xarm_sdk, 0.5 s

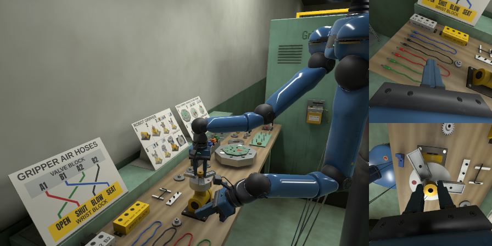R 599 104 993, 0 0 -100, 100 6 0, 32. L 539 405 1000, 82 5 -57, 5 -100 0, 0. Base. Camera 388 1111 1542, 26 -92 -29, -97 -26 -3
right.set_servo_cartesian([598.9, 104.3, 992.7, 179.9, 0.1, 93.7])
right.set_gripper_position(288)
left.set_servo_cartesian([538.7, 405.1, 999.6, -179.7, -55.0, 2.8])
left.set_gripper_position(0)
base.move(0.0, 0.0, 0.0)

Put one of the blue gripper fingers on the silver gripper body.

right.set_servo_cartesian([598.7, 103.6, 999.9, 180.0, 0.1, 93.8])
right.set_gripper_position(376)
left.set_servo_cartesian([538.9, 405.0, 999.5, -179.7, -55.0, 2.8])
